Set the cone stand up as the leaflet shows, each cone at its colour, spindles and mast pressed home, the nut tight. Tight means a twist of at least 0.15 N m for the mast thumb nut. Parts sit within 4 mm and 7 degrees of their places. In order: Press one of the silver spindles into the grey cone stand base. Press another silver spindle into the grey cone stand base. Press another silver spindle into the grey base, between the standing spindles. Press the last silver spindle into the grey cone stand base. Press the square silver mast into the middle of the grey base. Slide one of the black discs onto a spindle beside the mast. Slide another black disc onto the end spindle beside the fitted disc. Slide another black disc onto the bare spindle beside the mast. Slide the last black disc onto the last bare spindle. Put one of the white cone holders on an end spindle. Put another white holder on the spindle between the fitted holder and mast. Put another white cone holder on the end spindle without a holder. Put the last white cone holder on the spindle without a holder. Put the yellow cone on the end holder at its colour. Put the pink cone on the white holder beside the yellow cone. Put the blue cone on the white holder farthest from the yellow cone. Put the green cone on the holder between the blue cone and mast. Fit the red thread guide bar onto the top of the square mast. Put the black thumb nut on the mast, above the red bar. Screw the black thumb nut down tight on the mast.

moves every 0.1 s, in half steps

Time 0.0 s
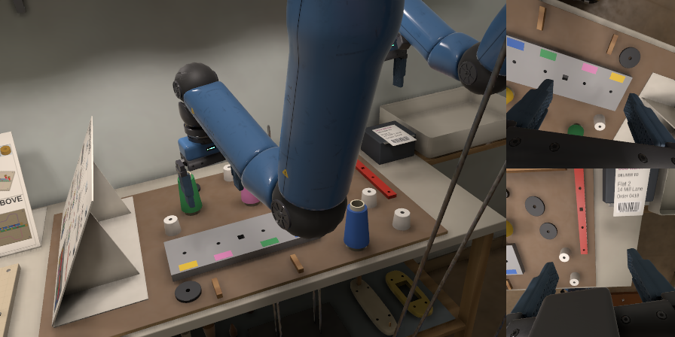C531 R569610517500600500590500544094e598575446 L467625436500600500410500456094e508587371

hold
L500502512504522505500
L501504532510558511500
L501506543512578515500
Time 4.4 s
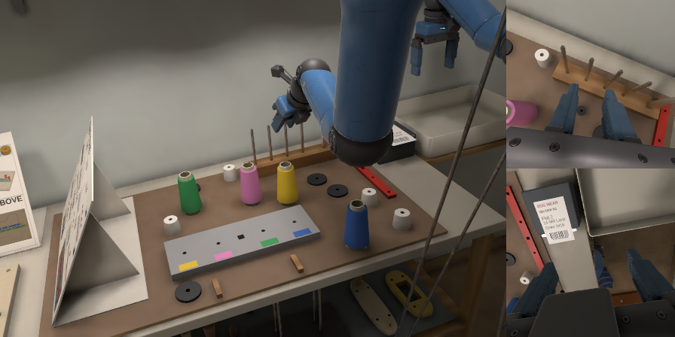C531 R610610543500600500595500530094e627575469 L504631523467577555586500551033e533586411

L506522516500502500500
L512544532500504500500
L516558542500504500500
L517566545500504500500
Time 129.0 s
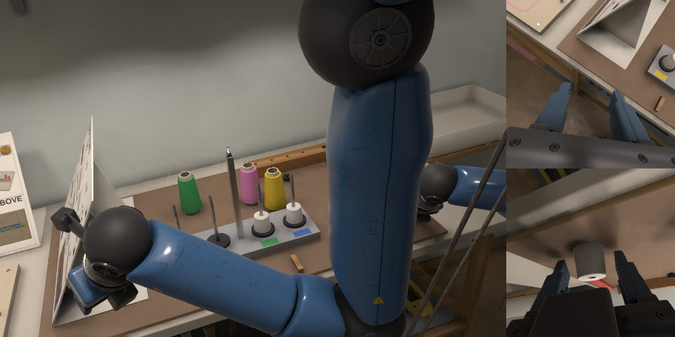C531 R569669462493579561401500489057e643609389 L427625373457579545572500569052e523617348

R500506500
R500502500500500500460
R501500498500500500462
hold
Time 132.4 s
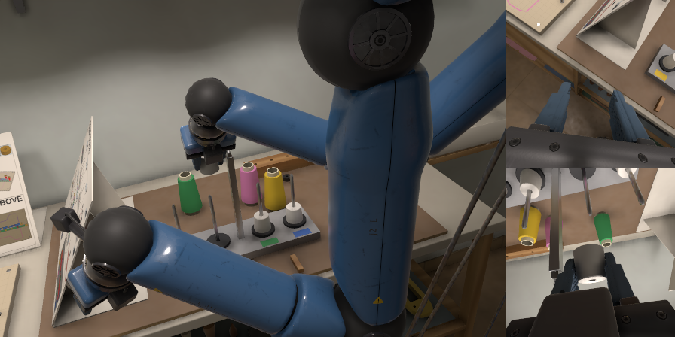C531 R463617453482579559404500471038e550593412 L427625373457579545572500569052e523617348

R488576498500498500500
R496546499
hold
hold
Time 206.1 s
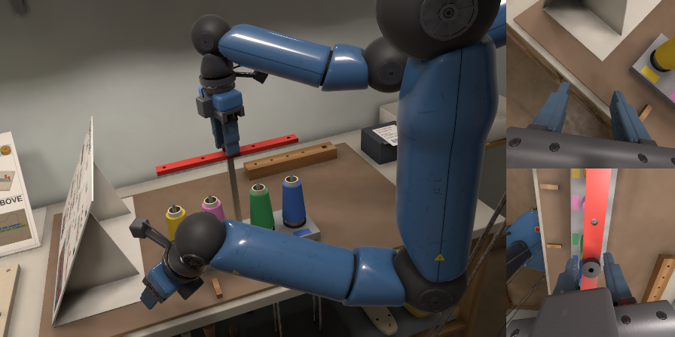C531 R475609455500600499439500579034e551566439 L441648396452579538563500578054e547617363

R500500500502390501500
R500500500501390498500
R500498500501390498500
R500498500500390500500
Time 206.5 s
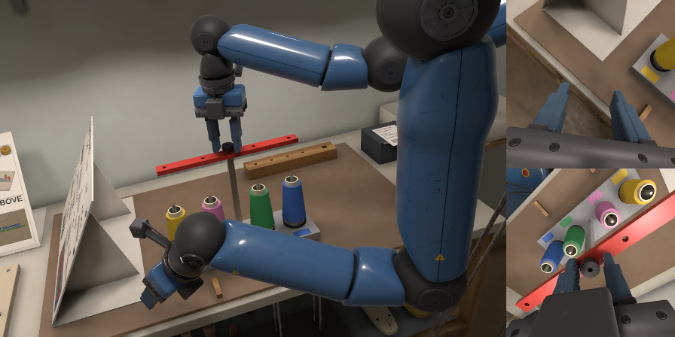C531 R474609455500600500400500507034e551566439 L441648396452579538563500578054e547617363

R500500500500390500500
R502500501500392500500
R501500498500392500500
R501500498499390502500
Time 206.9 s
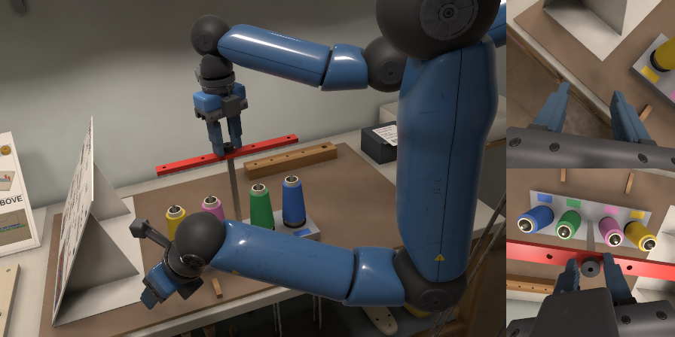C531 R475609455500600500428500431034e551566439 L441648396452579538563500578054e547617363

R500500500499398502466
R502498501500436500500
R500498500500484500500
R500500500500542500500
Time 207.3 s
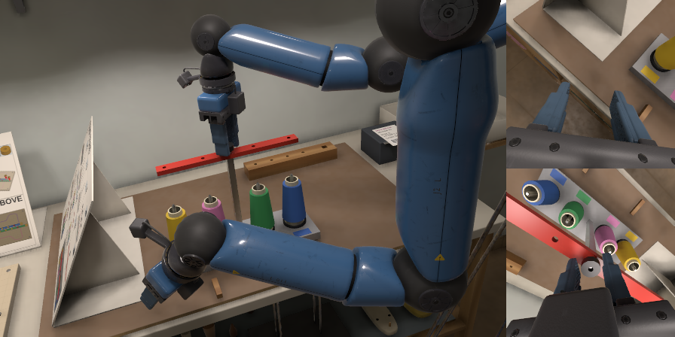C531 R475609455500600500454500411025e551566439 L441648396452579538563500578054e547617363

R500500500500588500500
R500500500500608500500
R501500498500610500500
R501500498500610500500
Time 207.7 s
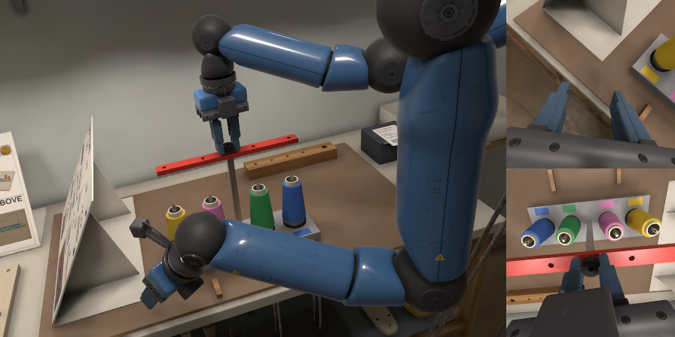C531 R475609455500600500408500462024e551567439 L441648396452579538563500578054e547617363

R498500499500610500500
R498500499500608500500
R498500499500610500500
R498500499500610500500
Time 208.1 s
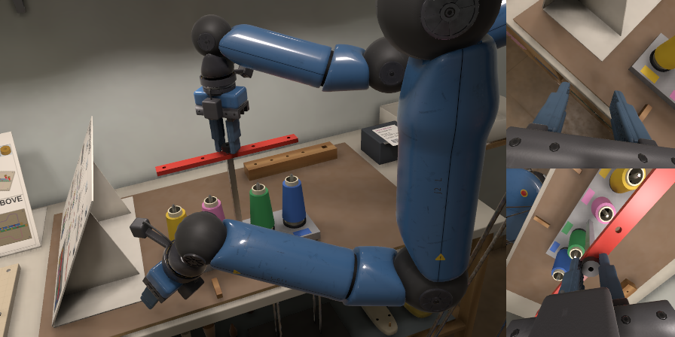C531 R475609455500600500415500552024e551567439 L441648396452579538563500578054e547617363

R498500499500610500500
R498500499500610500500
R498500499500610500500
R498500499497610500500
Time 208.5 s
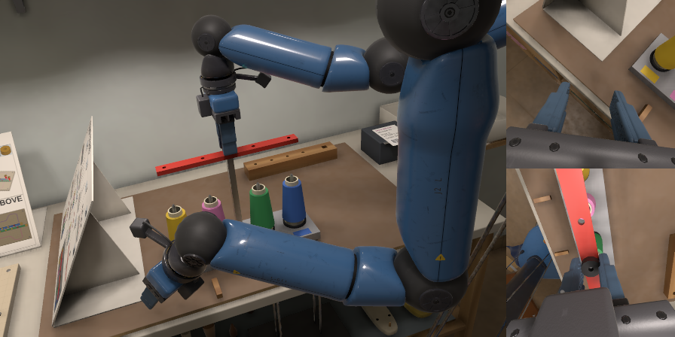C531 R475609455500600501482499598024e551567438 L441648396452579538563500578054e547617363

R498500499497608500500
R497500500500608500500
R497500500500610500500
R497500500499610502500
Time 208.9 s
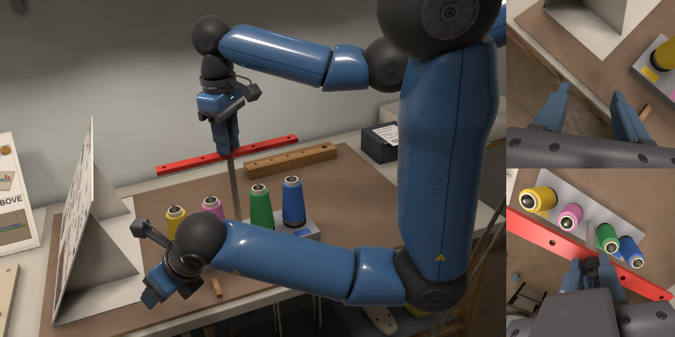C531 R475609455500600500560500580024e551566439 L441648396452579538563500578054e547617363

R497500500499610502500
R497500500499610502500
R499500502499610502500 L500500500
R499500502499610502500
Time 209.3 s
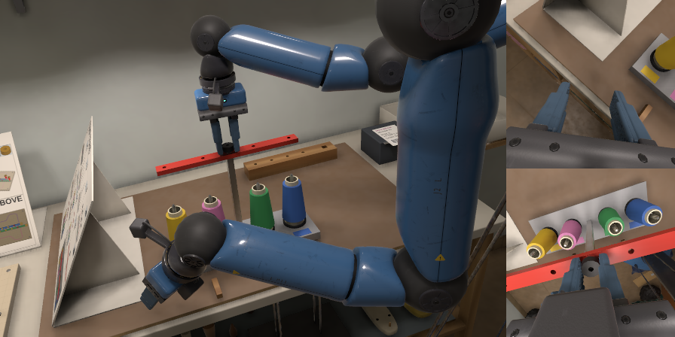C531 R475609455501600500600499509024e551566439 L441648396452579538563500578054e547617363

R499500502499610502500
R499500502500610500500
R499500502500608500500
R500500500502610501500
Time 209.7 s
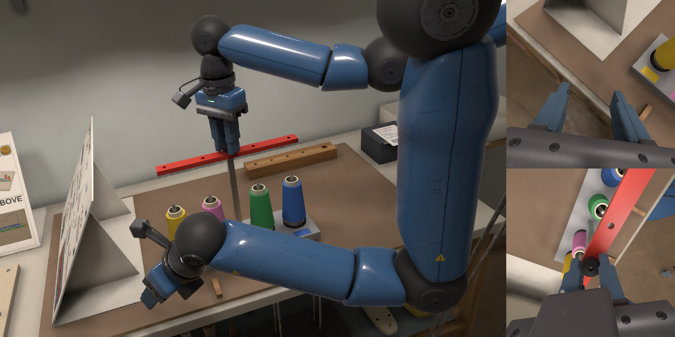C531 R475610455500600500573500432024e551566439 L441648396452579538563500578054e547617363

R500500500500610500500
R500500500500608500500
R500500500500602500500
R500500500500564500500
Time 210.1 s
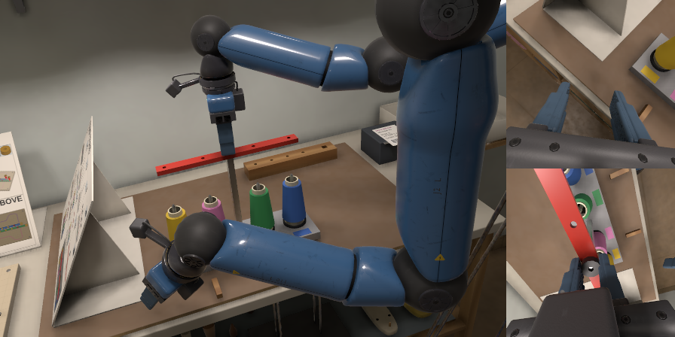C531 R474610455500600500512500401024e551566439 L441648396452579538563500578054e547617363

hold
hold
R500500500500500500500
R500500500500500500511
hold
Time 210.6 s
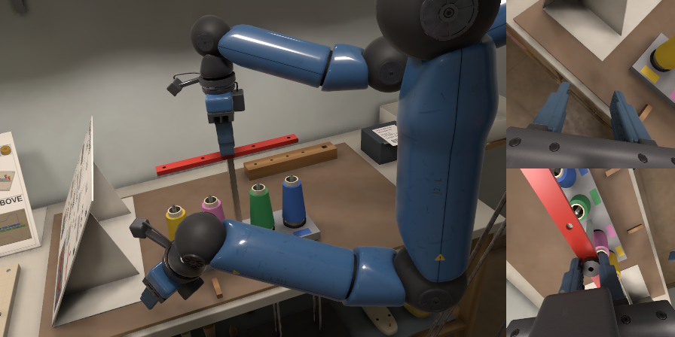C531 R474610455500600500502500400025e551566439 L441648396452579538563500578054e547617363

hold
hold
R500500500500492500500
R503500500500454500500
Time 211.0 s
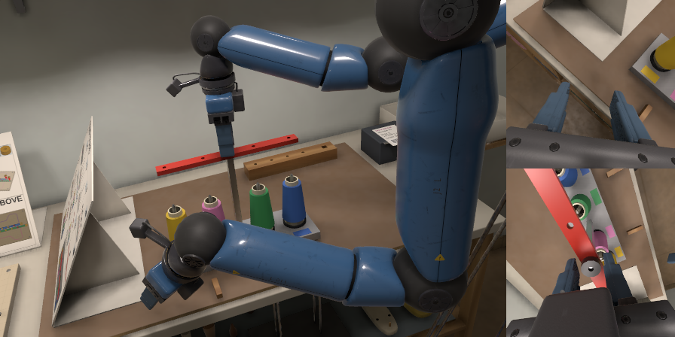C531 R474610455500600500504500400035e551566439 L441648396452579538563500578054e547617363

R503500500500414500500
R500500500500394500500
R500498500500390500500
R500498500500392500500
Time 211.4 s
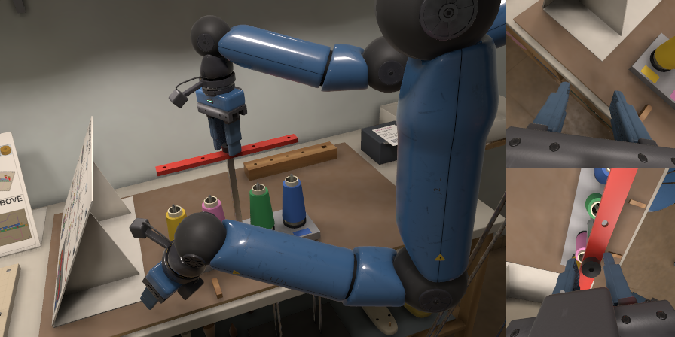C531 R475610455500600500577500437035e551566439 L441648396452579538563500578054e547617363

R500500500500392500500
R500500500500390500500
R500500500500390500500
R501500498500390500500
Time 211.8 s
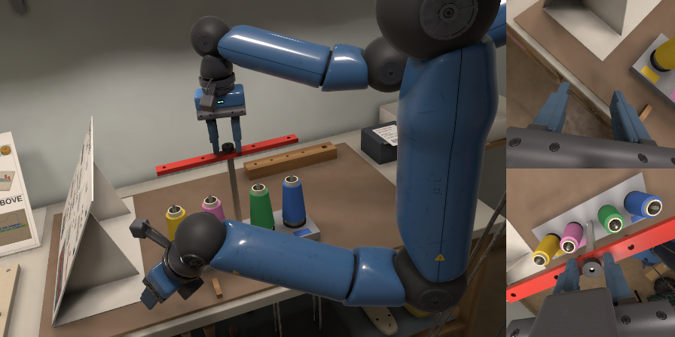C531 R474610455500600500599500515035e551566439 L441648396452579538563500578054e547617363

R501498498500390500500
R500498500500392500500
R500500500500392500500
R502500501500390500500
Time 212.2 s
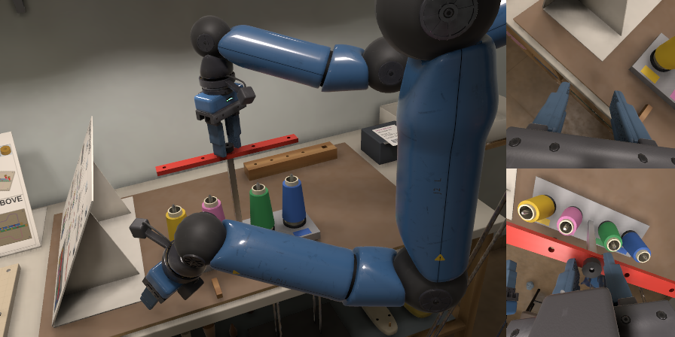C531 R475610455500600500556500583035e551566439 L441648396452579538563500578054e547617363

R502500501500390500500
R500498500500392500500
R500500500500392500500
R500500500500390500500
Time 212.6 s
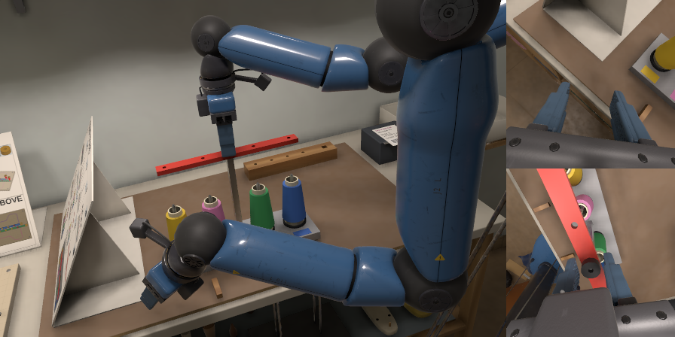C531 R475610455500600500476500597035e551566439 L441648396452579538563500578054e547617363

R501500498500390500500
R501498498500390500500
R500498500500390500500
R500498500500392500500
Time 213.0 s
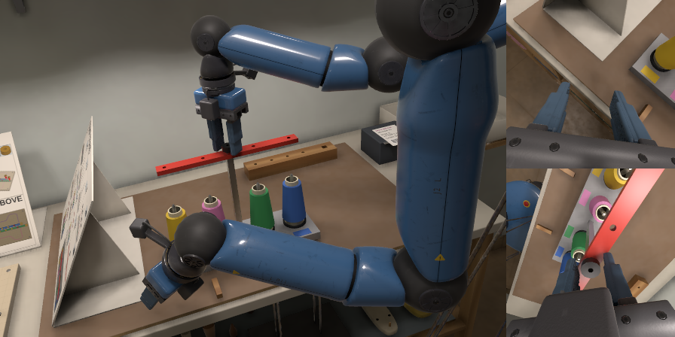C531 R475610455500600500417500556035e551566439 L441648396452579538563500578054e547617363

R500500500500392500500
R500500500502390501500
R500500500502390501500
R501500498500390500500
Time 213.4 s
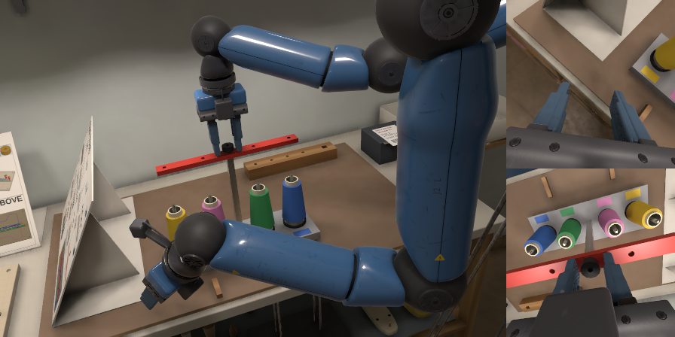C531 R475610455500600500406500466035e551567439 L441648396452579538563500578054e547617363

R500500500500390500500
R500498500500390500500
R502498501500398500500
R500500500500436500500
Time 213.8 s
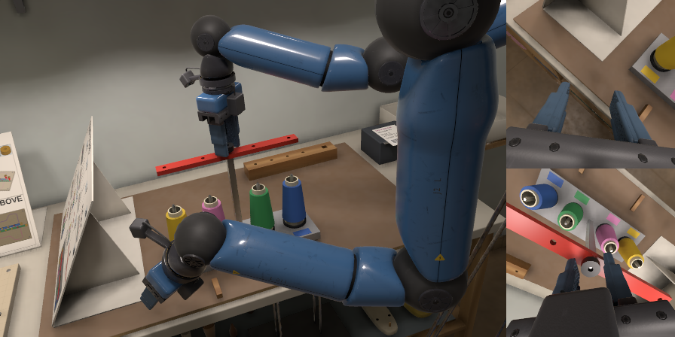C531 R475610455500600500456500410035e551566439 L441648396452579538563500578054e547617363

hold
hold
R503498500500500500465
hold
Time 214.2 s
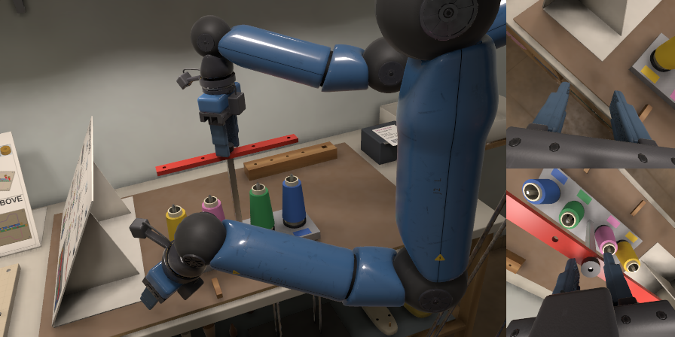C531 R475610455500600500460500408035e551566439 L441648396452579538563500578054e547617363

R500500500
hold
hold
hold
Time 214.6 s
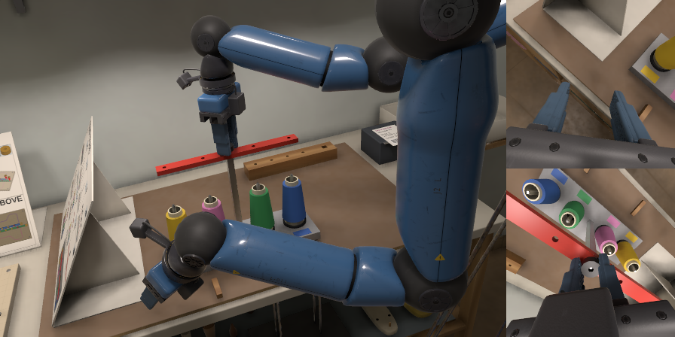C531 R475610455500600500460500408023e551566439 L441648396452579538563500578054e547617363

R500500500500508500500
R500500500500548500500
R500500500500588500500
R500500500500606500500
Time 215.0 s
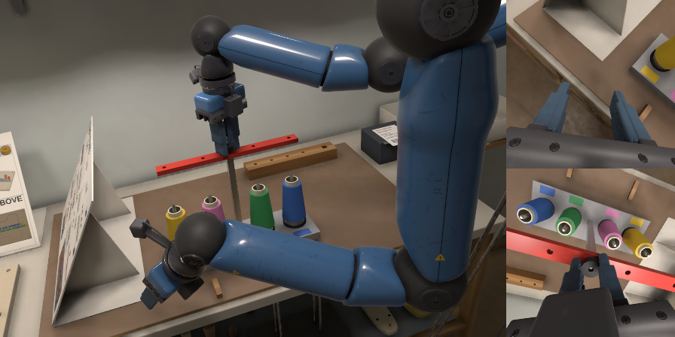C531 R475610455500600500424500435023e551566439 L441648396452579538563500578054e547617363

R500500500500608500500
R500500500500610500500
R500500500500610500500
R498500499500608500500
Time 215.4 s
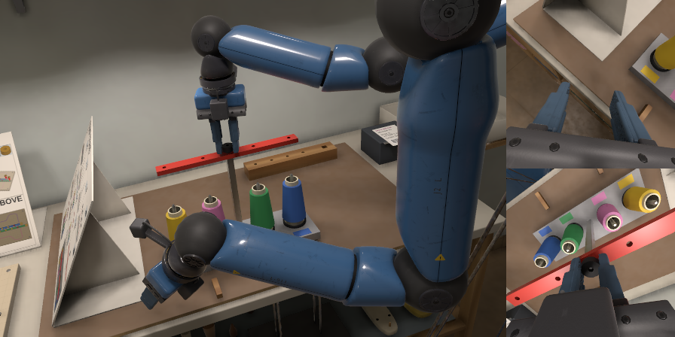C531 R475610455500600500401500513023e551566439 L441648396452579538563500578054e547617363

R498500499500610500500
R498500499500610500500
R498500499500610500500
R498500499500610500500
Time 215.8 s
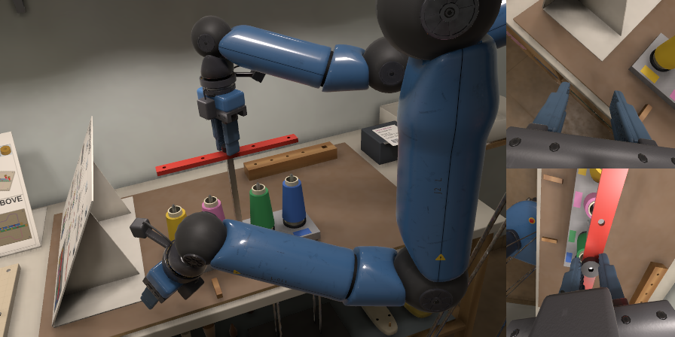C531 R475610455500600500443500582023e551566439 L441648396452579538563500578054e547617363

R498500499500610500500
R498500499499610502500
R498500499499610502500
R497500500500608500500
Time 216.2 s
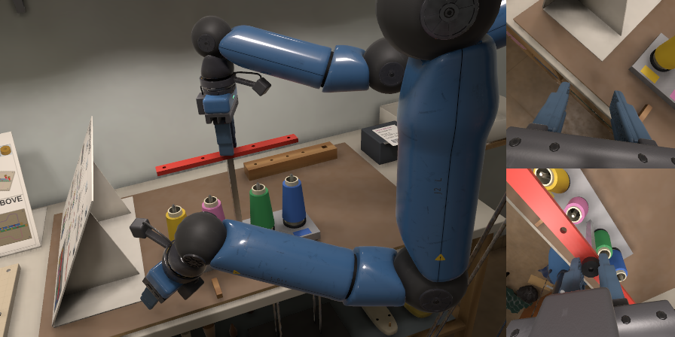C531 R475610455500600500523500597023e551567439 L441648396452579538563500578054e547617363

R497500500500608500500
R497500500499610502500
R499500502499610502500
R499500502500610500500
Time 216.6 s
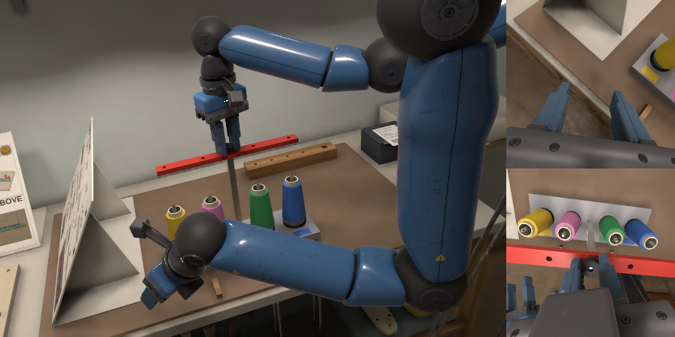C531 R475610455500600500582500557023e551567439 L441648396452579538563500578054e547617363

R499500502500610500500
R499500502500610500500
R499500502500610500500
R500500500500610500500
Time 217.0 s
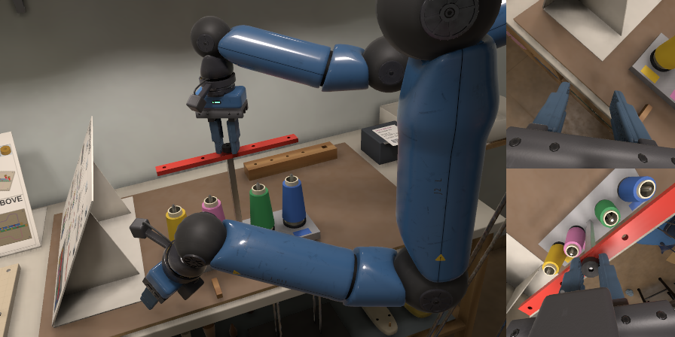C531 R475610455500600500594500467023e551566439 L441648396452579538563500578054e547617363

R500500500500610500500
R500500500500610500500
R500500500500610500500
R500500500500608500500
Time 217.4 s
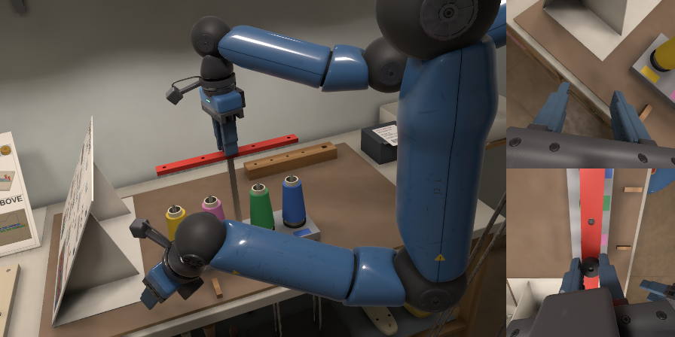C531 R475610455500600500539500408023e551566439 L441648396452579538563500578054e547617363

R500500500500602500500
R500500500500564500500
R500500500500522500500
hold
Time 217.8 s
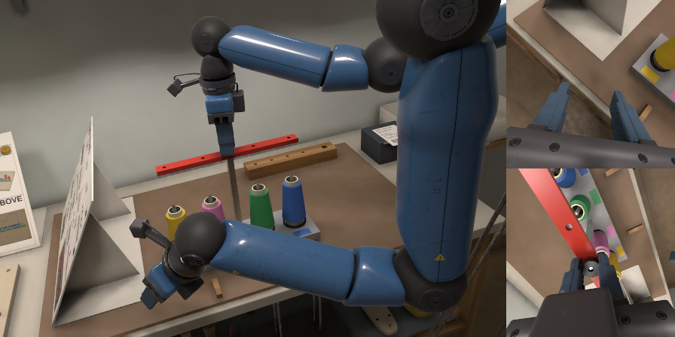C531 R475610455500600500501500400023e551566439 L441648396452579538563500578054e547617363

hold
R500500500500500500511
hold
hold
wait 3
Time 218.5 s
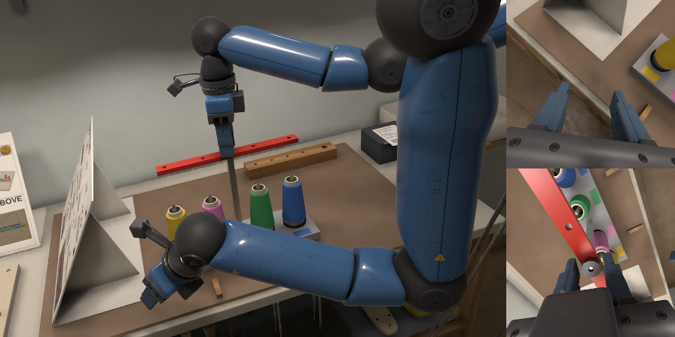C531 R474610455500600500501500400034e551566439 L441648396452579538563500578054e547617363

R500500500500492500500
R500500500500454500500
R501498498500414500500
R501498498500396500500
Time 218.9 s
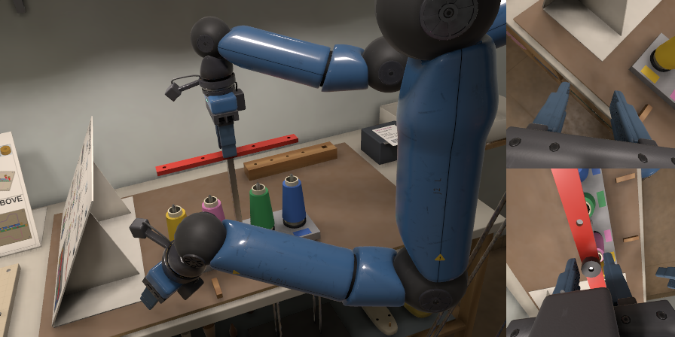C531 R474610455500600500525500403034e551566439 L441648396452579538563500578054e547617363

R500500500500392500500
R502500501500392500500
R502500501500392500500
R500500500500392500500
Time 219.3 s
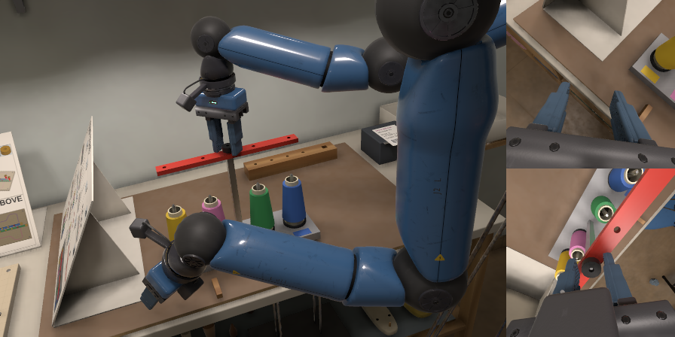C531 R475610455500600500592500461034e551566439 L441648396452579538563500578054e547617363

R500498500500392500500
R500498500500394500500
R500500500500394500500
R501500498500392500500
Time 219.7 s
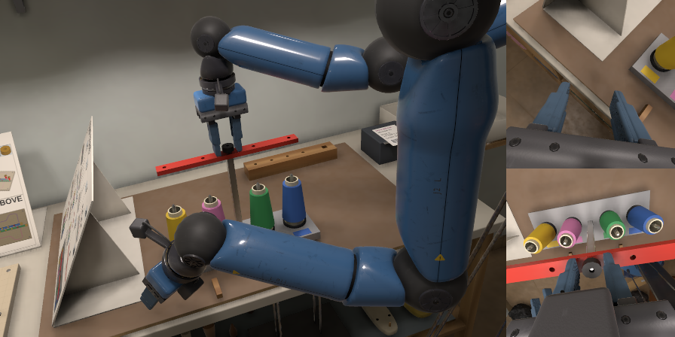C531 R474610455500600500595500531034e551566439 L441648396452579538563500578054e547617363

R501500498500392500500
R500500500500392500500
R500498500500392500500
R500498500500394500500
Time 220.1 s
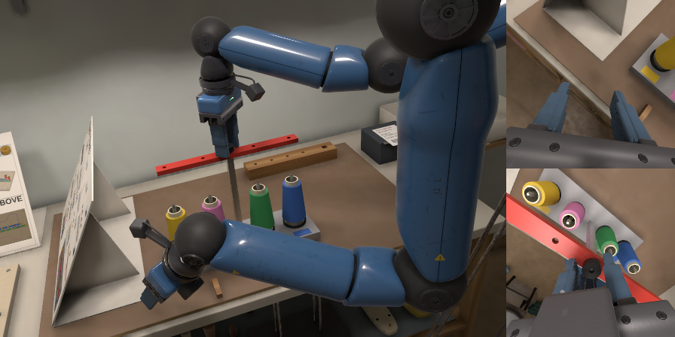C531 R474610455500600500532500595034e551567439 L441648396452579538563500578054e547617363

R500500500500394500500
R502500501500392500500
R502500501500392500500
R501500498500392500500
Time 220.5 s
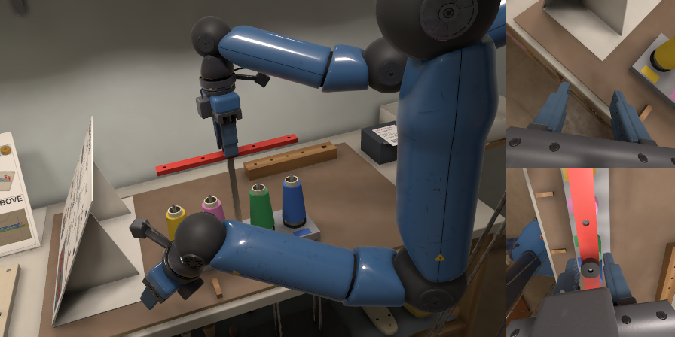C531 R475610455500600500452500588034e551567439 L441648396452579538563500578054e547617363

R500498500500400500500
R500498500500438500500
hold
hold
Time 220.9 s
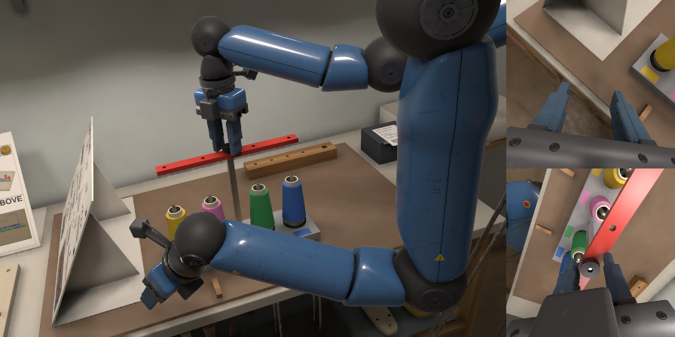C531 R474610455500600500417500556034e551566439 L441648396452579538563500578054e547617363

R501500498502500501493
hold
R500500500500500500493
hold
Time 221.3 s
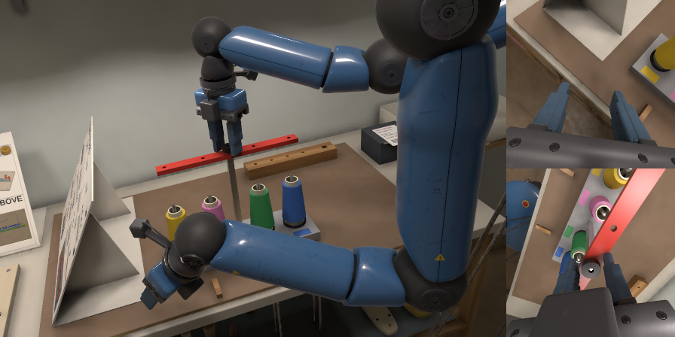C531 R475610455500600500417500556030e551567439 L441648396452579538563500578054e547617363

R500498500500500500493
R500500500500500500493
hold
R500500500500500500493
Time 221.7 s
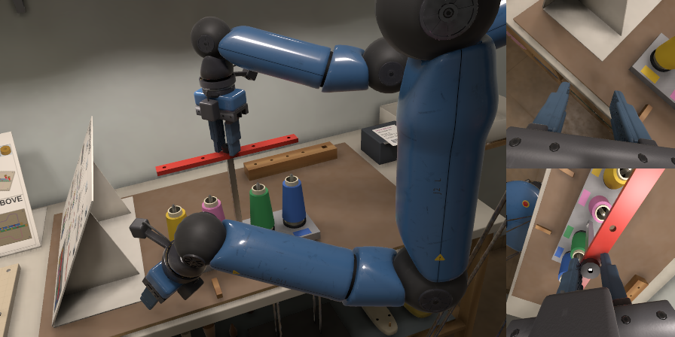C531 R475610455500600500417500556023e551567439 L441648396452579538563500578054e547617363

R500498500500500500493
hold
R500498500500500500493
hold
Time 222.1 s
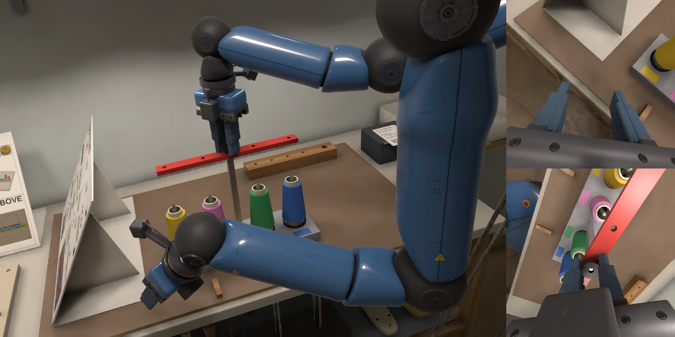C531 R475610455500600500417500556023e551567439 L441648396452579538563500578054e547617363

hold
hold
R500498500500508500500
R500498500500544500500
R500498500500582500500
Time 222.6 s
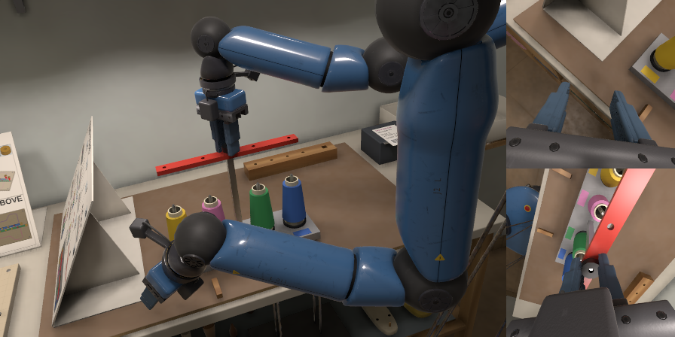C531 R475610455500600500426500567023e551567439 L441648396452579538563500578054e547617363

R500498500500600500500
R500498500500604500500
R500498500500604500500
R500498500500602500500
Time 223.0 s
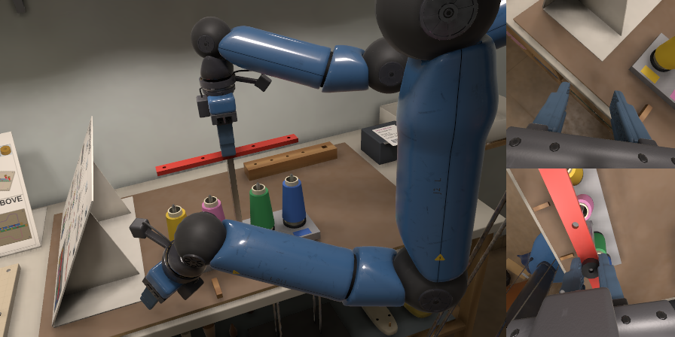C531 R475610455500600500484500599023e551567439 L441648396452579538563500578054e547617363

R500498500500602500500
R500498500500604500500
R500498500499604502500
R500498500499604502500
